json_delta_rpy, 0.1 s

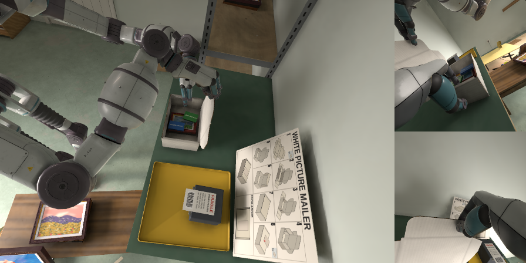R 832 43 1134, 48 3 -87, 81 -38 44, 0, tips 20 51 152, 25 69 155, 9 56 78. L 725 182 902, 11 -34 -94, -20 91 -35, 20, tips 21 -30 153, 22 -86 154, 8 -54 92. Base. Camera 776 -448 1692, 3 51 -86, 98 14 12

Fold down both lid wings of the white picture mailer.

{"right": {"position": {"x": -2.7, "y": -1.1, "z": -0.9}, "rotation": {"roll": 0.1, "pitch": -4.0, "yaw": -0.2}, "thumb": {"thumb_x": 0.7, "thumb_y": -1.7, "thumb_z": 1.0}}, "left": {"grip": 0.16}}
